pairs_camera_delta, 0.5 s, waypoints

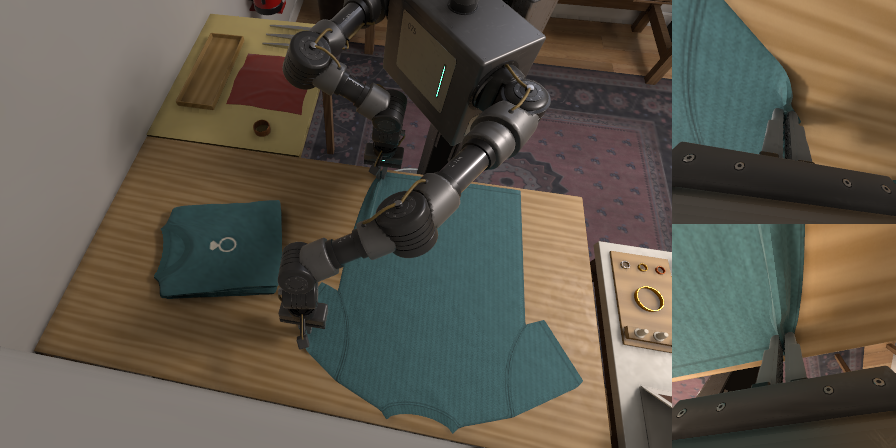R 142 -157 1201, 2 46 89, -98 -15 10, 5. L -77 271 988, 0 60 80, -99 -14 10, 5. Base. Camera 1016, -3 -46 -89

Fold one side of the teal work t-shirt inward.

R: position x=+1 y=-4 z=-10 rotation rx=-0.1 ry=+0.6 rz=-0.3 grip=+1 | L: position x=+6 y=-13 z=-30 rotation rx=+0.7 ry=-1.8 rz=+0.9 grip=-5 | base forward=+0 left=+0 turn_left=+0.0
